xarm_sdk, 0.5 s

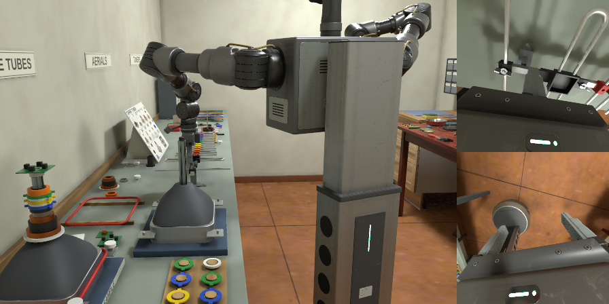R 398 -357 313, 0 0 -100, 11 -99 0, 110. L 536 319 103, 0 -1 -100, 94 -34 0, 0. Base. Camera -1028 754 516, 91 -35 -23, -36 -93 -2
right.set_servo_cartesian([397.8, -357.5, 312.6, 179.7, 0.0, 6.6])
right.set_gripper_position(850)
left.set_servo_cartesian([536.2, 318.8, 102.8, -179.9, 0.4, 69.9])
left.set_gripper_position(0)
base.move(0.0, 0.0, 0.0)

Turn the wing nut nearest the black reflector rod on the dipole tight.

right.set_servo_cartesian([397.7, -357.2, 312.7, 179.7, -0.1, 6.6])
left.set_servo_cartesian([562.7, 300.6, 102.6, -180.0, 0.1, 69.9])
left.set_gripper_position(3)
